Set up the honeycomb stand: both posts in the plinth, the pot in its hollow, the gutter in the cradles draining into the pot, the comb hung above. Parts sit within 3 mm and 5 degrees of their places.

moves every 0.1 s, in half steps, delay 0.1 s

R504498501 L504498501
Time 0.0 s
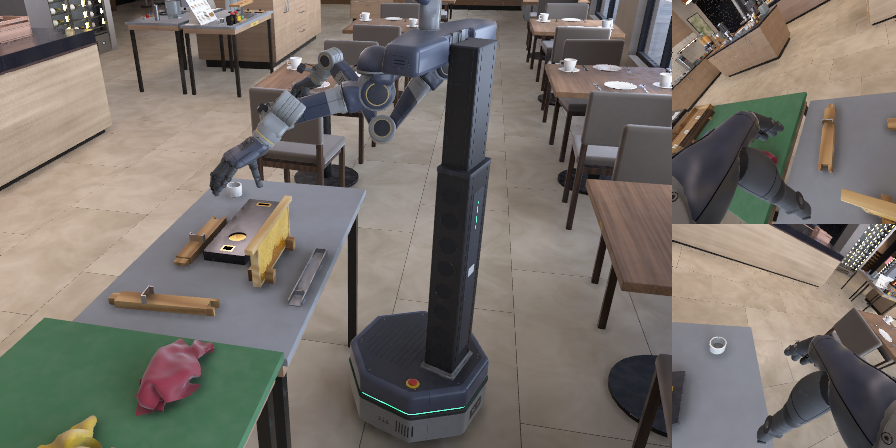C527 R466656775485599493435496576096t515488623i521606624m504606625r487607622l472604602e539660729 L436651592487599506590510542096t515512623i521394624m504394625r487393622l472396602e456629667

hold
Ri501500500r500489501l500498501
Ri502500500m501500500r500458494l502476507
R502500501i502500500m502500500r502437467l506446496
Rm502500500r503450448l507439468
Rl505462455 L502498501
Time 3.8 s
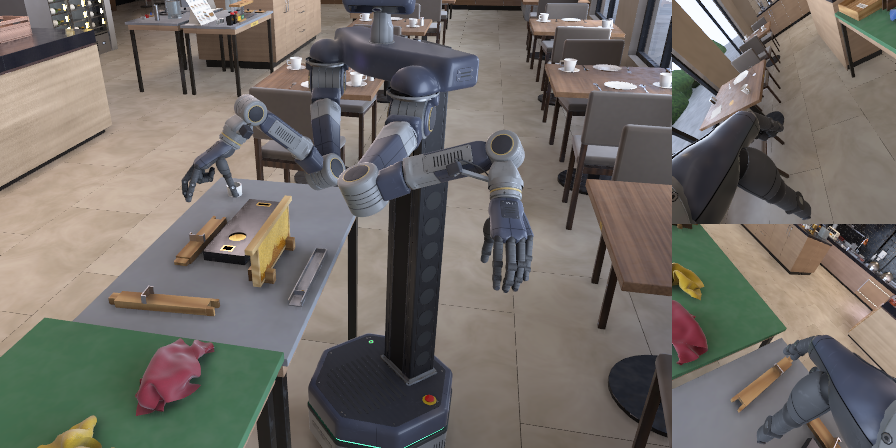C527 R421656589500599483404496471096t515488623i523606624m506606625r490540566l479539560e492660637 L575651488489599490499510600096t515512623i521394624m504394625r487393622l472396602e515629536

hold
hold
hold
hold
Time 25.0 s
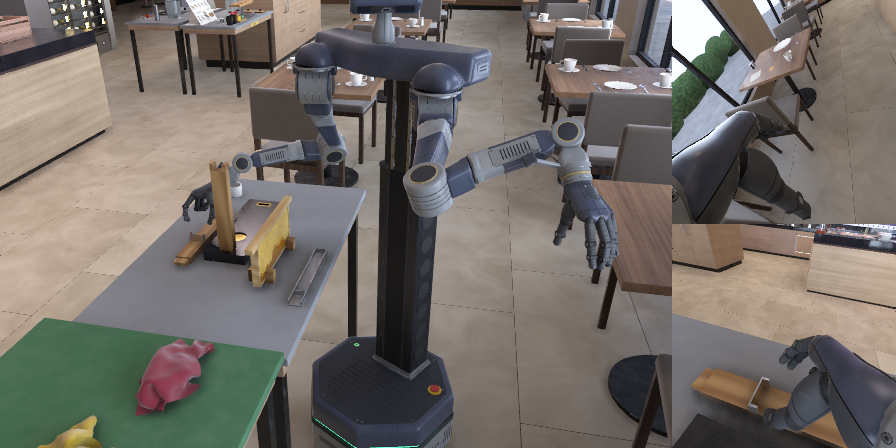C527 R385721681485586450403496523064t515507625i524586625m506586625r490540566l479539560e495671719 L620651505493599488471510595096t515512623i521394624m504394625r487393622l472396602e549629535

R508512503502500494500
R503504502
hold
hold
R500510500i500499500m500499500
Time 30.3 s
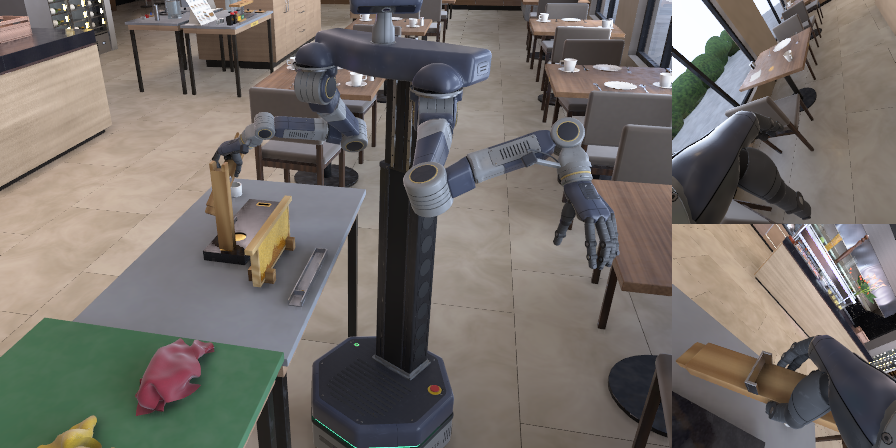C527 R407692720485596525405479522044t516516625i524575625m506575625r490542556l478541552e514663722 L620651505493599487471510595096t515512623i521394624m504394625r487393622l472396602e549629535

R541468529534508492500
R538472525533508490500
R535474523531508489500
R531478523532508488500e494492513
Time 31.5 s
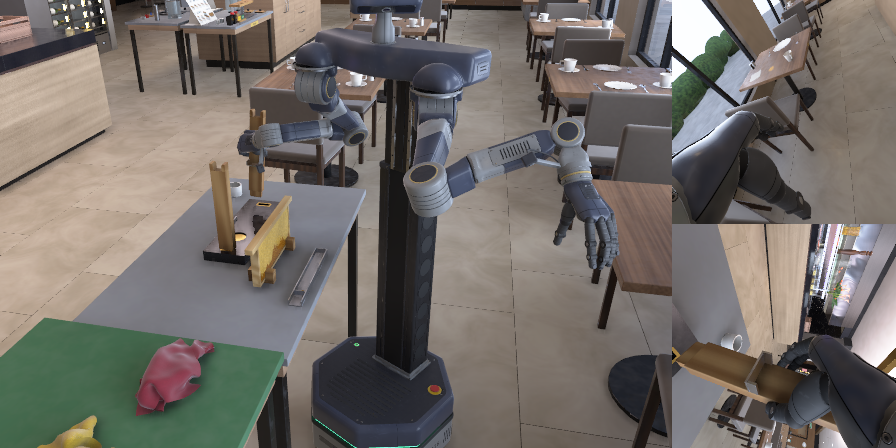C527 R430683734518556581403497524044t516516625i524575625m506575625r490543556l478542551e512659727 L620651505493599487471510595096t515512623i521394624m504394625r487393622l472396602e549629535

R512532500507500493500
R504528501502500497500
R502518501
hold
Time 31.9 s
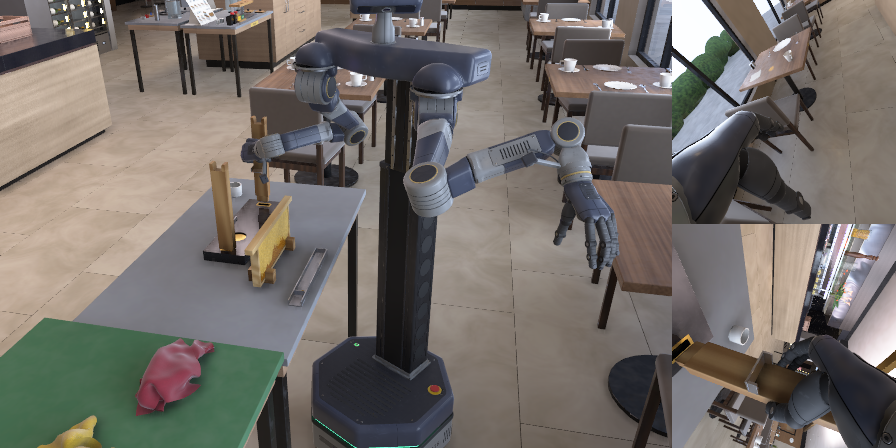C527 R432688734521551584403500524044t516516625i524575625m506575625r490543555l478542551e512658728 L620651505493599487471510595096t515512623i521394624m504394625r487393622l472396602e549629535

hold
hold
R499502502
R499506502
R500508500501498498500
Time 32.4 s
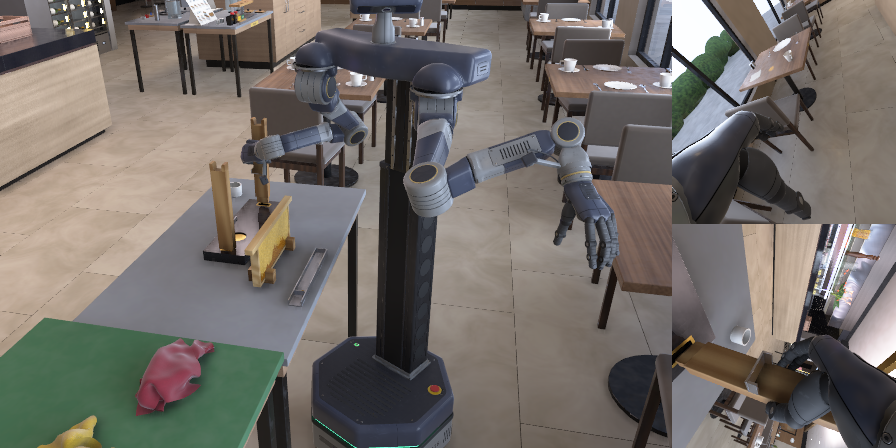C527 R432689734521551584403500524044t516516625i524575625m506575625r490543555l478542551e512659727 L620651505493599487471510595096t515512623i521394624m504394625r487393622l472396602e549629535

R500508500
R501508503501500498500
R502510501
R502510501
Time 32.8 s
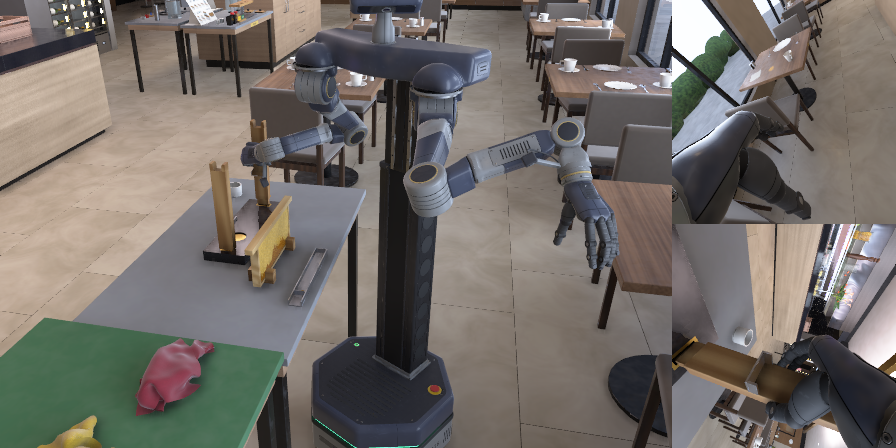C527 R432691734521550584403501523044t516516625i524575625m506575625r490543555l478542551e511659727 L620651505493599487471510595096t515512623i521394624m504394625r487393622l472396602e549629535

R499510502
R499510502
R502510501e497496505
R502508501
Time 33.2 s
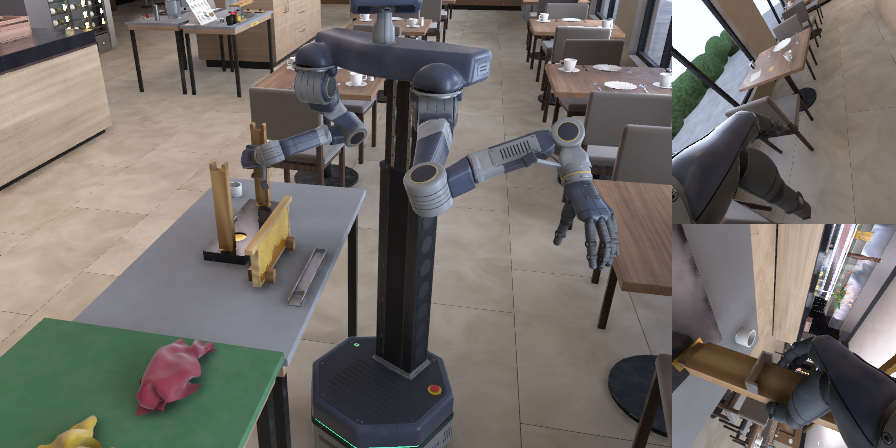C527 R431694734521550584403501523044t516516625i524575625m506575625r490543555l478542551e511659727 L620651505493599487471510595096t515512623i521394624m504394625r487393622l472396602e549629535

R501508503
R501510503
R502510501
R500510500
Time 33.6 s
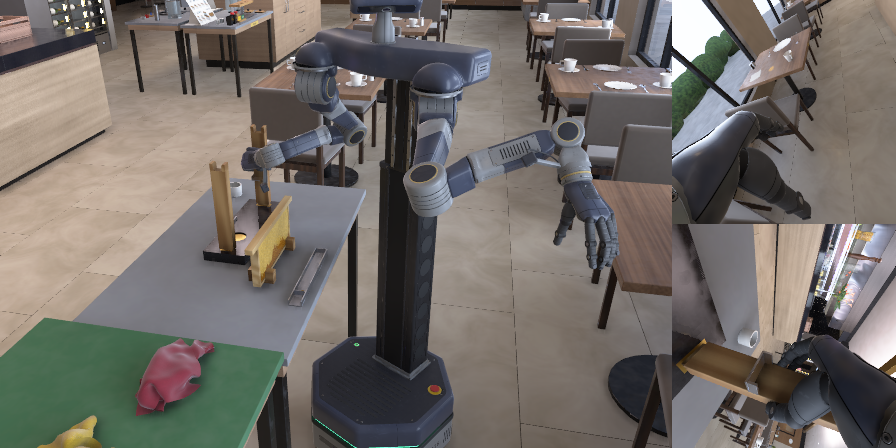C527 R432696734521550584403501523044t516516625i524575625m506575625r490543555l478542551e511659728 L620651505493599487471510595096t515512623i521394624m504394625r487393622l472396602e549629535

R500510500
R501508503t499527494m500487497
R501508503
R501508503
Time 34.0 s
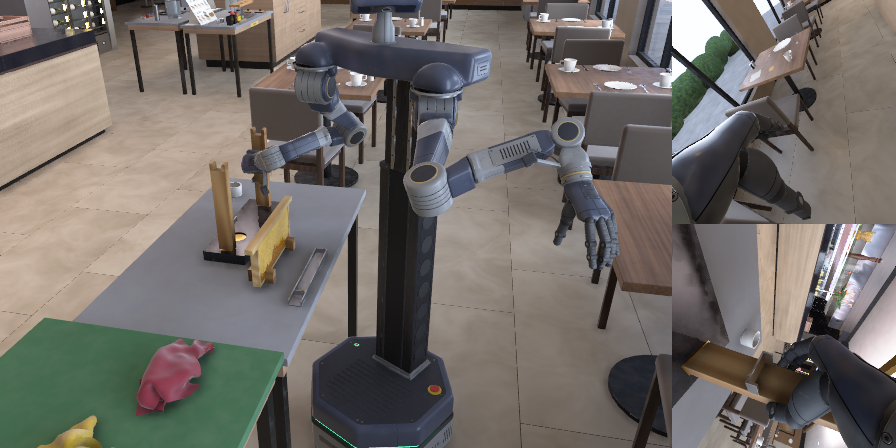C527 R432698734521550584403501523044t515516624i524575625m506575625r490543555l478542551e511659727 L620651505493599487471510595096t515512623i521394624m504394625r487393622l472396602e549629535

hold
R501508503
hold
Rt503527494m500486496
R499500502500500500500
hold
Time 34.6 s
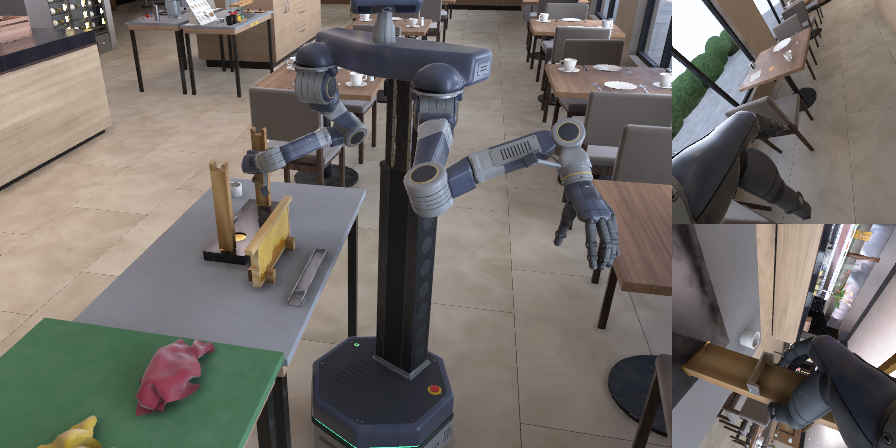C527 R432698734521549584403500524044t513516624i524575625m506575625r490543555l478542551e511659727 L620651505493599488471510595096t515512623i521394624m504394625r487393622l472396602e549629535

hold
hold
R499500502500500500500
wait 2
R501500503
hold
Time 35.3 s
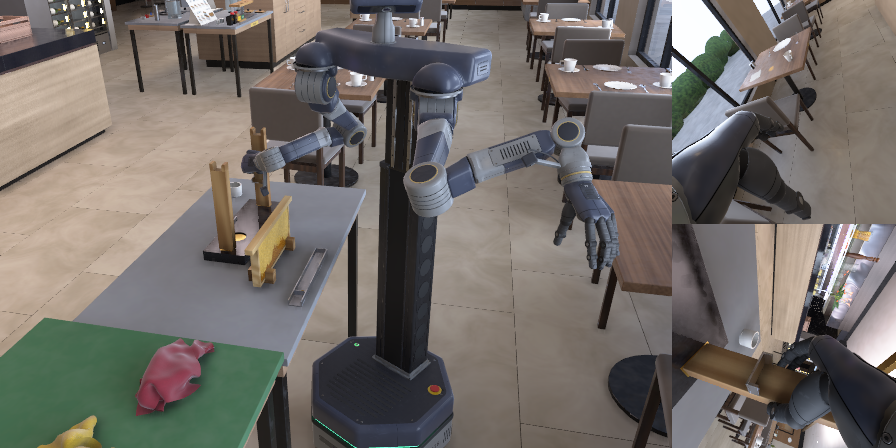C527 R431698734520549585403500524044t514516624i524575625m507575625r490543555l478542551e511660727 L620651505493599487471510595096t515512623i521394624m504394625r487393622l472396602e549629535

Rt504527494
R499500502
hold
Rt503522496i498489498m500489497
Rt501508499i499496500m500496499
Rt500499500i500501500m500501500
Rt500498500i500502500m500502500
Rt500498500i500503500m500503500
Rt500497500i500504500m500504500
Rt501492500i500509500m500509500r500498503l500499501
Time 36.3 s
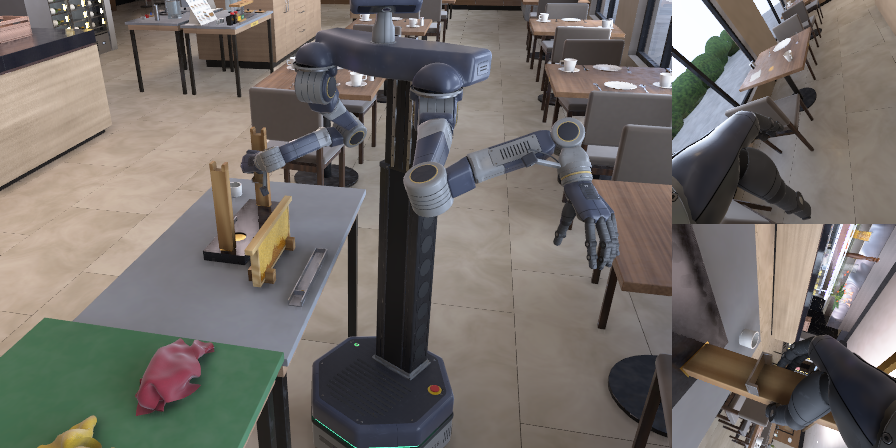C527 R431698734520549585403500524050t514513625i524577625m507578625r490543555l478542551e511660727 L620651505493599487471510595096t515512623i521394624m504394625r487393622l472396602e549629535

Rt501494500r500498506l501497503
Rt501497500r500499504l501498506
Rr500500507l501499504
Rm499500500l500500502
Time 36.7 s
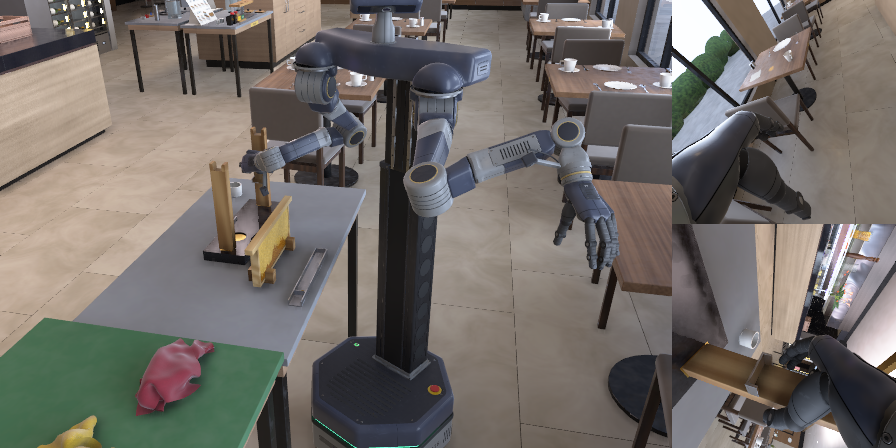C527 R431698734520549585403500524064t515506625i524586625m507586625r490541560l479540554e511660727 L620651505493599487471510595096t515512623i521394624m504394625r487393622l472396602e549629535

R501504496498500499500l500500502
R499506487497500498500r500500502
R494500472
R489494459l500500502
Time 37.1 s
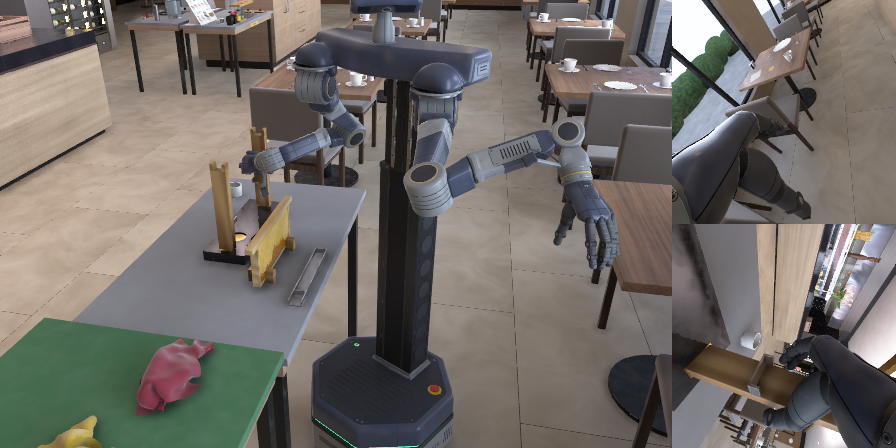C527 R431698732521550584403501524064t515507625i524586625m506586625r490541565l478540557e510661726 L620651505493599487471510595096t515512623i521394624m504394625r487393622l472396602e549629535

R484486456496500502500
R478476464494504506500
R471466479488508511500
R463458490482512517500
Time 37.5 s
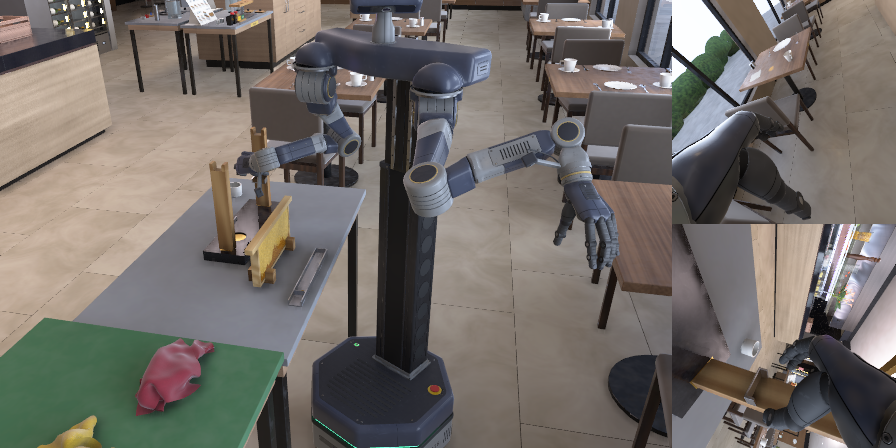C527 R428695723521553582403500525064t515507625i524586625m506586625r490540566l478540559e505667721 L620651505493599487471510595096t515512623i521394624m504394625r487393622l472396602e549629535

R458458499478516522500
R455466504480516523500e470538440
R454480508483518525500l501499500
R455494514485520526500
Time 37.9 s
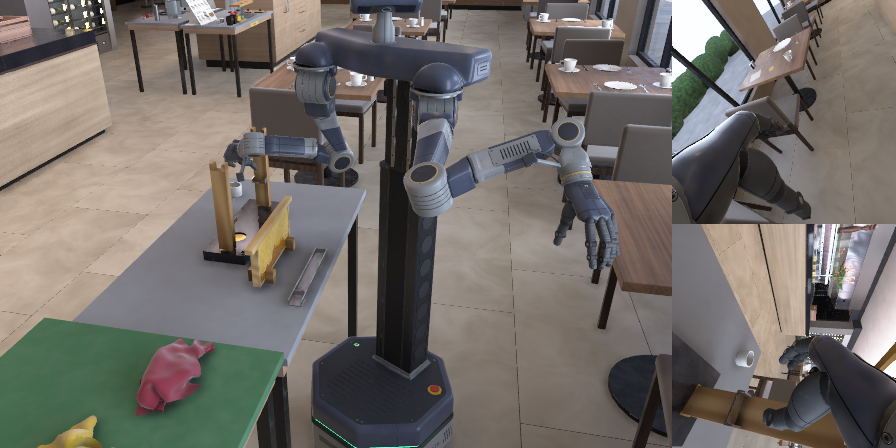C527 R418687721521567571407490536064t515507625i524586625m506586625r490540566l478540559e499676708 L620651505493599487471510595096t515512623i521394624m504394625r487393622l472396602e549629535

R456508519486522524500
R459520523489522524500
R462530528492524526500
R465536535493524524500
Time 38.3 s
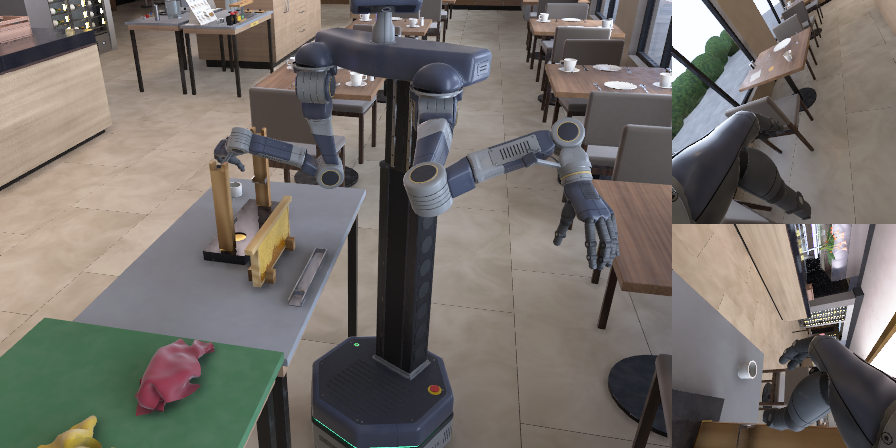C527 R409689724518578559418479553064t515507625i524586625m506586625r490540566l479539559e493683690 L620651505493599488471510595096t515512623i521394624m504394625r487393622l472396602e549629535

R467540538493524524500
R472542542495526526500
R475540548495526526500
R478538552495524526500
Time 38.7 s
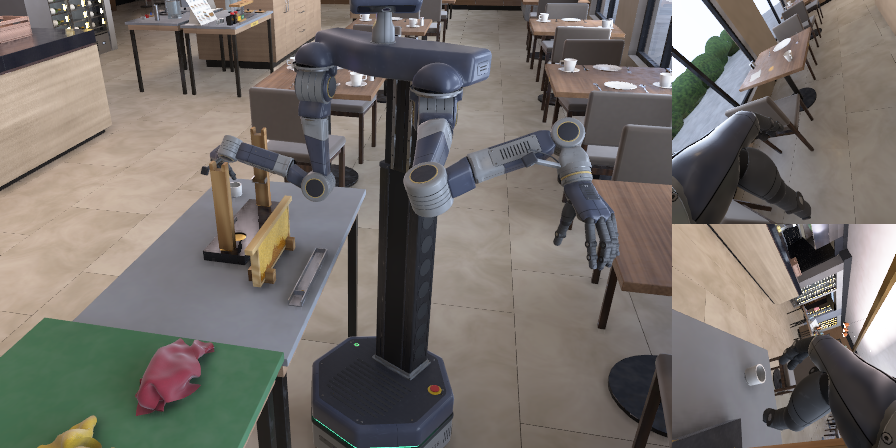C527 R402698731515585551435469570064t515507625i524586625m506586625r490540566l479539559e484683665 L620651505493599488471510595096t515512623i521394624m504394625r487393622l472396602e549629535

R481536557495524526500
R485534559495526523500
R488532559495526523500
R492528559495526526500
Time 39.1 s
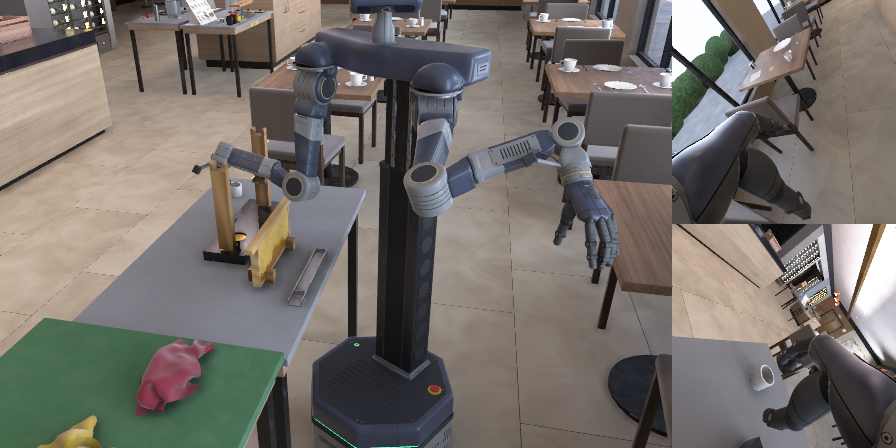C527 R397706743509589545456463582064t515507625i524586625m506586625r490540566l479539559e471679657 L620651505493599487471510595096t515512623i521394624m504394625r487393622l472396602e549629535

R494526560495526526500
R497524563493526524500
R498520561492526523500
R501518560493526522500
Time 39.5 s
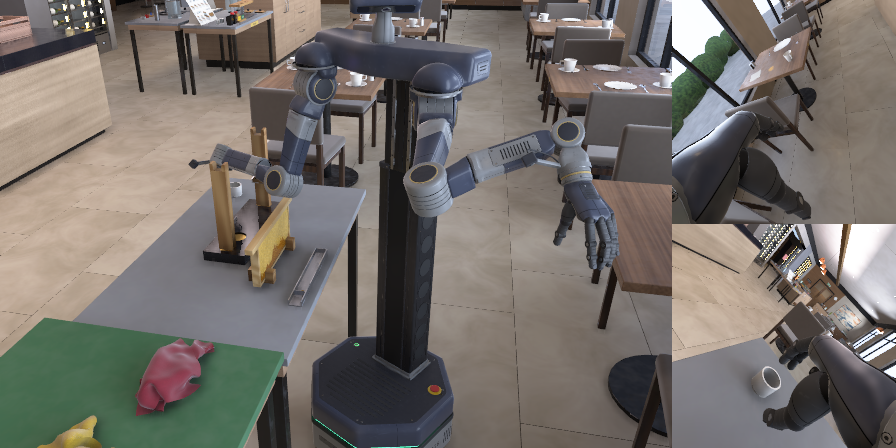C527 R395713755501592539481462591064t515507625i524586625m506586625r490540566l479539559e458676658 L620651505493599487471510595096t515512623i521394624m504394625r487393622l472396602e549629535

R503516557493526522500
R504514553493526522500
R506512549493528522500
R506510545493528522500
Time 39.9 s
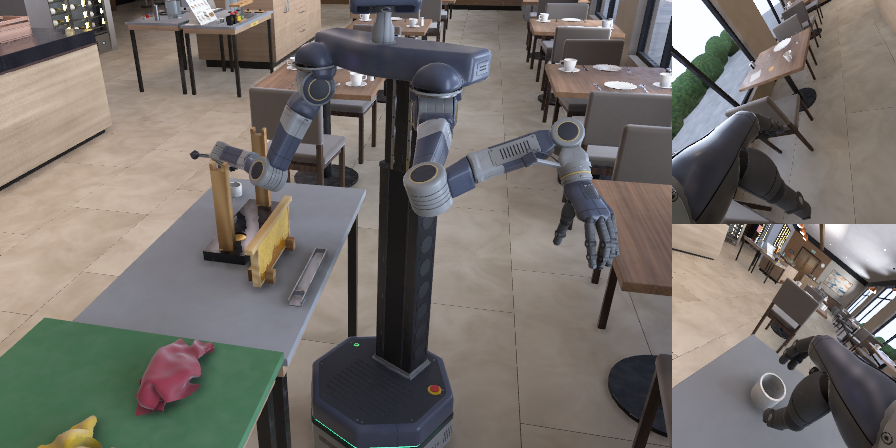C527 R395716767493594533506467594064t515507625i524586625m506586625r490540566l479539559e447672664 L620651505493599487471510595096t515512623i521394624m504394625r487393622l472396602e549629535

R508508539491526521500
R508508532490526519500e465478525
R508506524490528519500e467478521
R510504518490528519500e473482518
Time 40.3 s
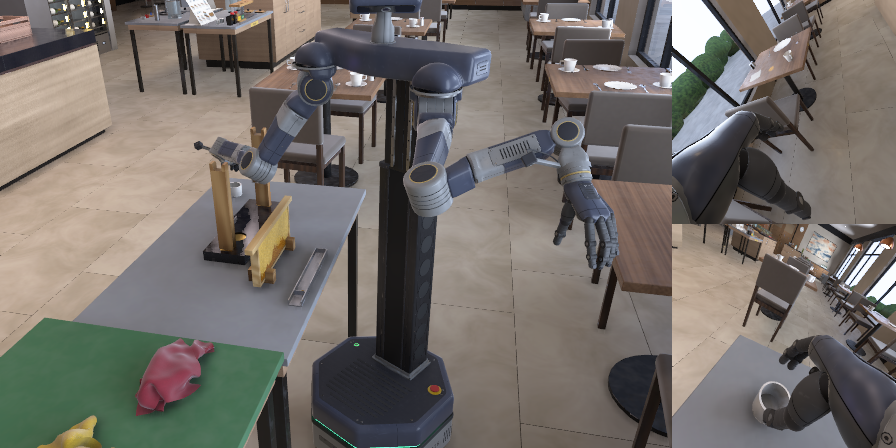C527 R396719776484594529530477592064t515507625i524586625m506586625r490540566l479539559e439668670 L620651505493599487471510595096t515512623i521394624m504394625r487393622l472396602e549629535

R511504509488526518500
R511502502489526517500
R510500499491520513500
R507500497494512508500
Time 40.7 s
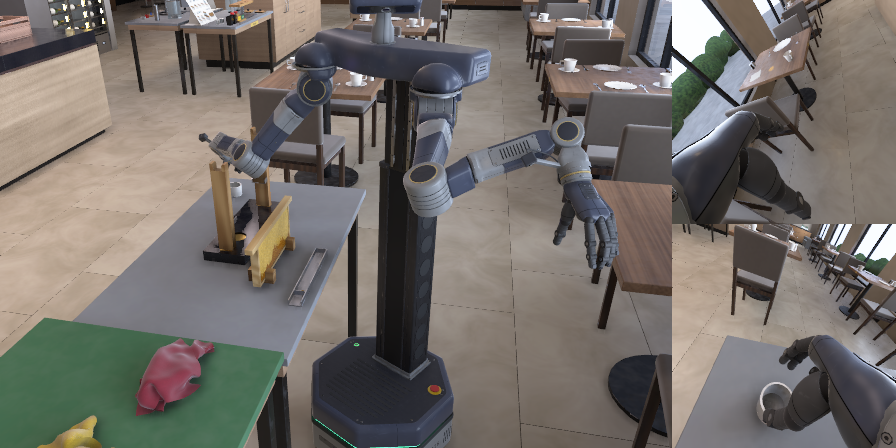C527 R398720778477594525552490585064t515507625i524586625m506586625r490540566l479539559e434664673 L620651505493599487471510595096t515512623i521394624m504394625r487393622l472396602e549629535

R503500499498506503500
R502500501
hold
hold
hold
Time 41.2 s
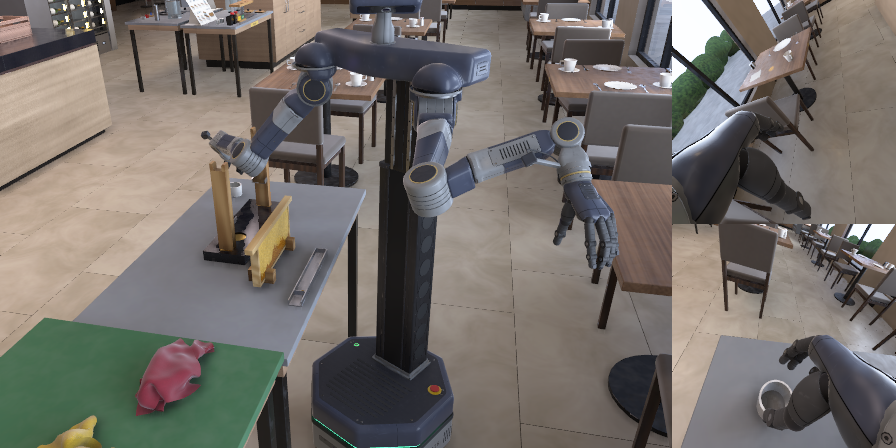C527 R398720777474594524557494582064t515507625i524586625m506586625r490540566l479539559e433663674 L620651505493599487471510595096t515512623i521394624m504394625r487393622l472396602e549629535

hold
hold
R502500501
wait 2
R504510498497502501500t500497500i500504500m500504500
R505524496
R505536496
R503544499
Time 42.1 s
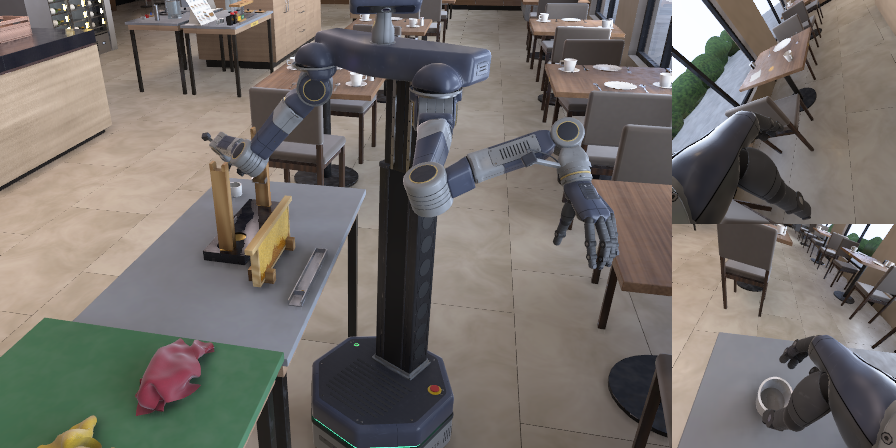C527 R399722777475594523558495582069t515505625i524589625m506589625r490540566l479539559e433664674 L620651505493599487471510595096t515512623i521394624m504394625r487393622l472396602e549629535

R502542501500502500500
R502534501
R502524501
R502518501
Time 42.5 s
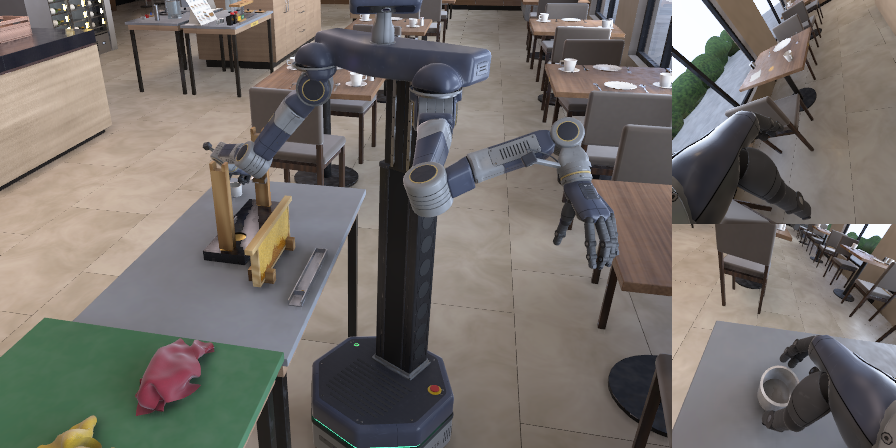C527 R399731776475594524558495581071t515504625i524590625m506590625r490540566l479539559e436666677 L620651505493599487471510595096t515512623i521394624m504394625r487393622l472396602e549629535

hold
R502502501
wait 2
Rt500504500i500495500m500495500
hold
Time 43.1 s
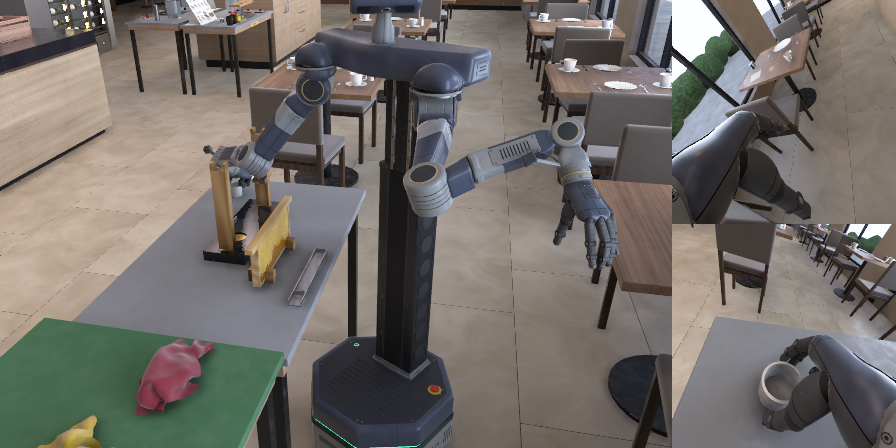C527 R399734776475594524558495581071t515504625i524590625m506590625r490540566l479539559e436666678 L620651505493599487471510595096t515512623i521394624m504394625r487393622l472396602e549629535

Rt500504500i500495500m500495500
Rt500504500i500495500m500495500
Rt500504500i500495500m500495500
Rt500504500i500495500m500495500
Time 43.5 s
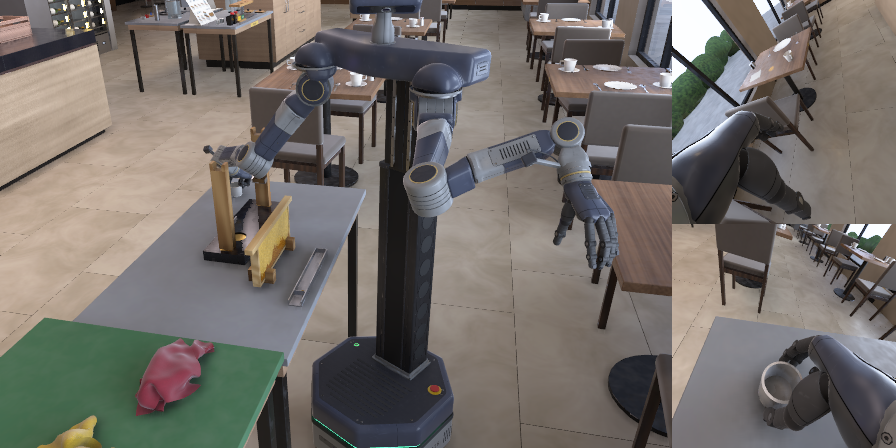C527 R399734776475594524558495581060t515509625i524584625m506584625r490540566l479539559e436666678 L620651505493599487471510595096t515512623i521394624m504394625r487393622l472396602e549629535

Rt500504500i500495500m500495500
Rt500504500i500495500m500495500
Rt500502500i500499500m500499500
Rt500508499i499497500m500497499r500500498l500501499
Rt500515498i499495499m500495498r500500497l501500497
Rt501517498i499493499m500493498l501500497
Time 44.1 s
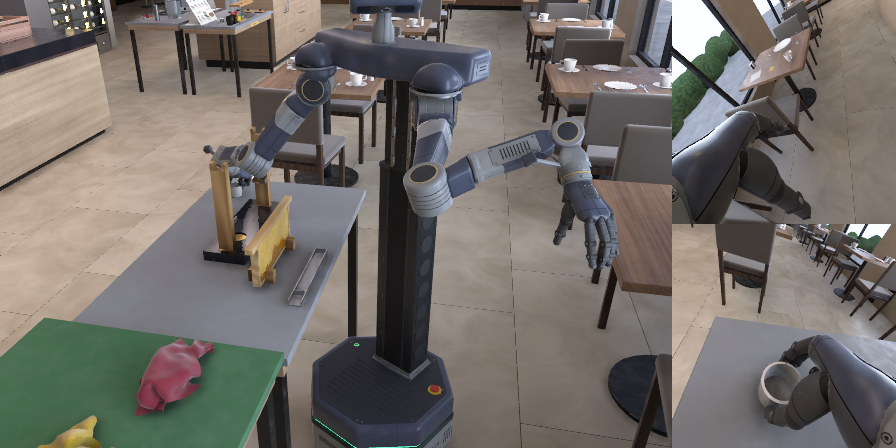C527 R399733776475594524558495581052t515511625i524579625m506579625r490540566l479539559e436666678 L620651505493599487471510595096t515512623i521394624m504394625r487393622l472396602e549629535

R502494501t501517498i500491499m500491498r500500497l501500497
R502482501r500500497
R502466501l500500498e488488485
R502452501i499491499r500500497l500500498
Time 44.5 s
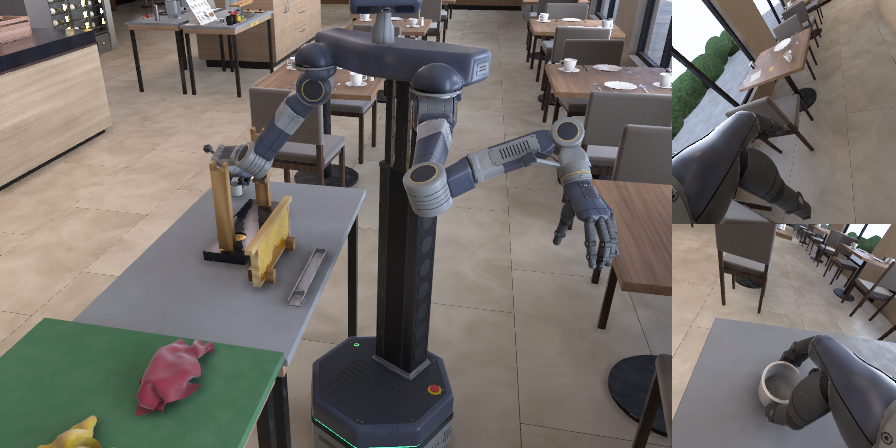C527 R399732776475594524558495581050t515513624i524578625m506578625r490540562l479539555e436666677 L620651505493599487471510595096t515512623i521394624m504394625r487393622l472396602e549629535

R500450500
R500460500r500501497l500501498
R502476501
hold
